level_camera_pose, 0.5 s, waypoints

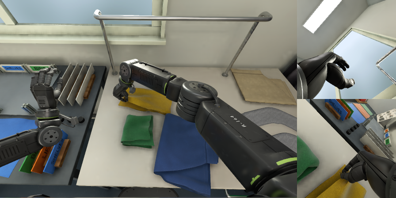R -121 558 414, 24 97 1, -97 24 -4, 0, tips 12 30 105, 14 42 105, 5 37 53, -9 36 47, -18 35 43. L -320 332 351, 0 -3 100, 1 100 3, 32, tips 13 -17 104, 18 -62 106, 4 -62 106, -10 -62 102, -23 -64 92. Base. Head 0 53. Camera 1392, 0 80 60, 100 0 0
R470640354524597501403524496000t500500500i500500500m500500500r500500500l500500500 L420583338500497600501600503032t500500500i500500500m500500500r500500500l500500500 B500500500 E500500

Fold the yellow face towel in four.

R471636355520598500402520500000t505534482i507469479 L420583338500497600500600503031i499501500
